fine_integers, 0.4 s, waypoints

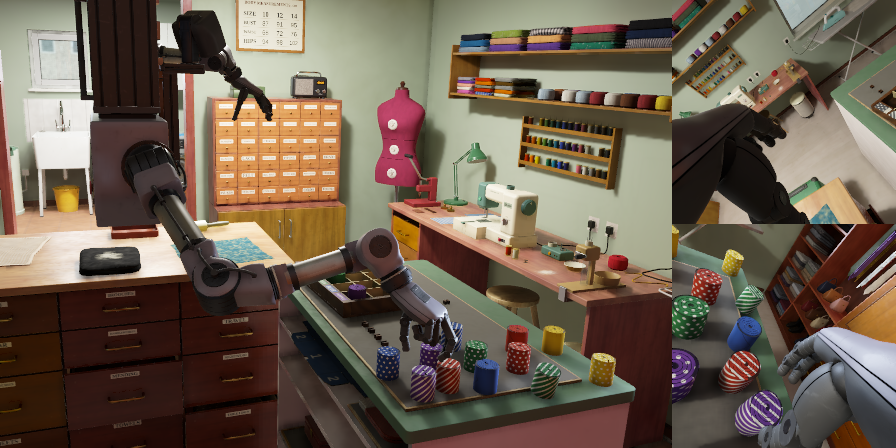R 510 -671 1015, 0 0 -100, 71 -71 0, 59, tips 15 10 124, 24 83 125, 5 83 125, -11 40 66, -27 38 60. L 417 414 1378, 0 0 -100, -100 0 0, 96, tips 15 12 123, 26 -105 124, 5 -106 125, -16 -106 122, -40 -102 103. Base. Camera -69 -1672 1545, 35 91 -24, 94 -35 3
51048,-67111,101488,29013,11972,38,5880,1481,957,12427,2381,8339,12512,500,8335,12515,-1128,3967,6558,-2709,3786,5972,41662,41390,137817,22211,-22213,-33,9600,1502,1200,12308,2592,-10544,12443,500,-10620,12530,-1612,-10633,12169,-3973,-10203,10318,0,0,0

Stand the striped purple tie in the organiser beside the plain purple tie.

50913,-67080,101394,29018,11965,-17,5910,1492,912,12426,2402,8304,12512,500,8387,12517,-1157,4029,6505,-2741,3802,5947,41584,41404,137794,22217,-22213,6,9600,1502,1195,12310,2592,-10541,12444,500,-10617,12531,-1611,-10632,12169,-3972,-10202,10319,584,2,-133
